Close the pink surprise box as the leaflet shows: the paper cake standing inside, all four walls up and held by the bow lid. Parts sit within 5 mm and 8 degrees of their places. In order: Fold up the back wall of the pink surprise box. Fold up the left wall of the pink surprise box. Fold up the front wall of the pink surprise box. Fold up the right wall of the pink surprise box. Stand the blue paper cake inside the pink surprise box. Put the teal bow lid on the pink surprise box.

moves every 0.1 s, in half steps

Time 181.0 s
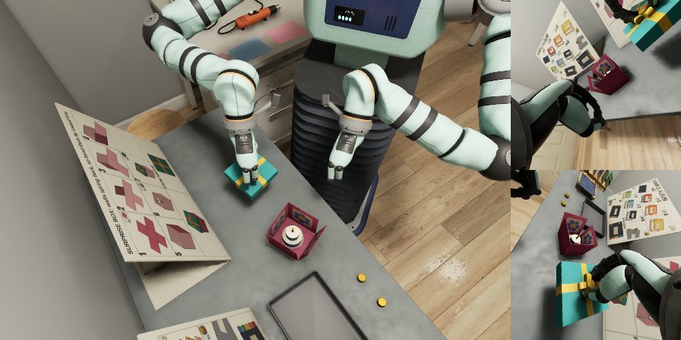C556 R491650347498599517506517402020t513522605i518554605m504555605e439609422 L535655348506600493543504590000t515468590i516453591m505462555e609630340

R567480424506492501500t501514496m500494498 L447498507478518481500t500513499i498483500m500502507
R563482422506492499500 L445500507476518481500t499511500m500501506
R558486417506492499500 L445500507476518481500i499496500
R556488415504492501500 L445500507479520479500
R554490414504494501500 L447502507479520479500e435468503
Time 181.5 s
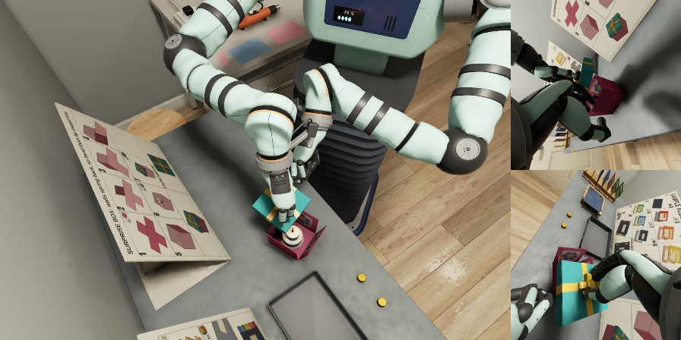C556 R507646324496597524514525404020t513522604i518554605m504555605e457606395 L519656348523592469560512579018t514482591i514439591m505463562e589627342

R549490422504494501500 L452508499478518481500e441464500
R543492435502494500500 L455514492478518481500e449464501
R526494459 L459522486478520481500e455464502
R510496483 L466526481478520481500
R503498496498500498500t501511498i500494499m500495499 L476528481478520481500
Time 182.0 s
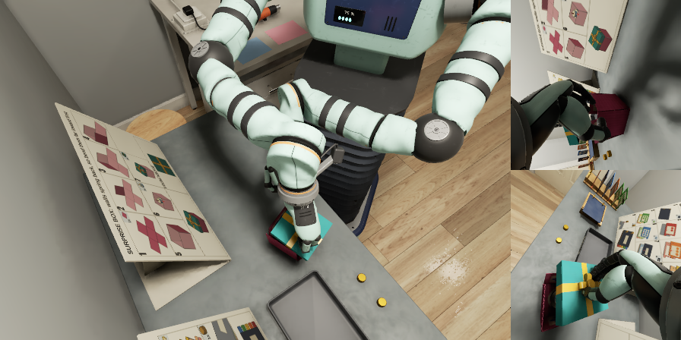C556 R514645311495596527517527405020t513522604i518554605m504555605e472603384 L509661344532579448574514566018t514482591i514439591m505463562e575618344

Rt500509498i500495499m500496499 L487530480478520481500
R500496502498500500500 L497532479478520481500
L502532482480520481500
L506528485482516481500
L506522487484514486500
